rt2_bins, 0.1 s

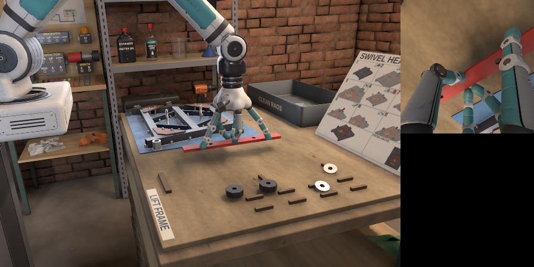R 598 -95 60, 0 0 -100, 4 100 0, 20, tips 0 -19 142, 95 -31 143, 7 16 142, -8 16 141, -96 -31 142. Base. Camera 256 -935 394, 27 91 -33, 95 -30 -4

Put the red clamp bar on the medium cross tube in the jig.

0 127 138 137 128 128 128 246 128 128 128 128 128 128 128 128 128 128 128 128 131 129 129 128 128 128
